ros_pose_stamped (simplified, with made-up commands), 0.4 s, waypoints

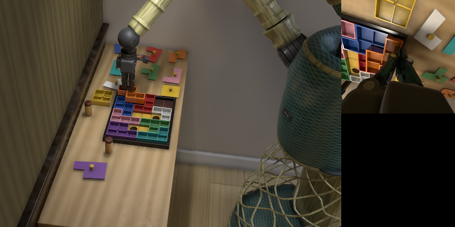R 712 -427 71, 0 0 -100, -38 -92 0, 2. Camera 1086 1117 1291, -27 -71 -65, -95 29 7
pose: {position: {x: 0.7119, y: -0.4274, z: 0.0706}, orientation: {x: -0.981, y: 0.196, z: 0.002, w: 0.002}}
gripper: {position: 0.0025}

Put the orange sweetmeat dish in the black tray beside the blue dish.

pose: {position: {x: 0.7126, y: -0.4275, z: 0.0626}, orientation: {x: -0.980, y: 0.200, z: 0.002, w: -0.002}}
gripper: {position: 0.0000}
